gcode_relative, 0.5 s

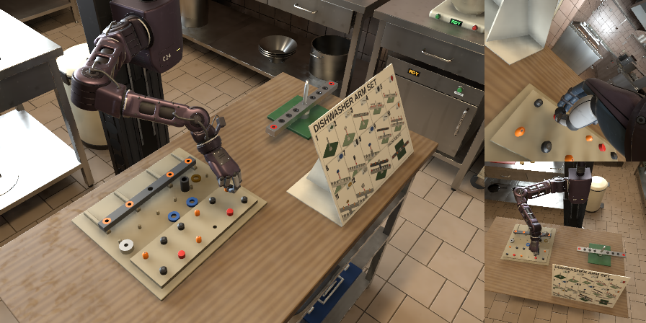R 558 -337 93, 4 -1 -100, 97 -22 4, 10, tips 13 28 104, 20 51 105, 6 51 105, -8 33 48, -18 34 43. Base. Camera 981 -1005 913, -37 64 -68, 86 51 1

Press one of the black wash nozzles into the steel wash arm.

G91 G1 X-10.2 Y120.4 Z7.9 A0.0 B0.0 C0.0 S0.0
M100 (thumb) 0.9 0.3 0.9
M100 (ring) -0.9 1.8 -1.6
